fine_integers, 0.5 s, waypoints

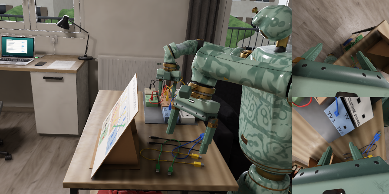R 475 -235 149, 6 17 -98, -93 36 0, 55. L 504 344 238, 20 15 -97, 57 -82 -1, 110. Base. Camera 662 932 582, -7 -93 -36, -100 5 6
47467,-23469,14928,-16919,24657,1589,5468,50368,34364,23792,-28927,-9104,-3687,11000,0,0,0

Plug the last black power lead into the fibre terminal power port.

50378,-13803,13148,-9679,23922,3028,5468,50319,34364,23685,-28926,-9105,-3673,11000,-1,-8,1
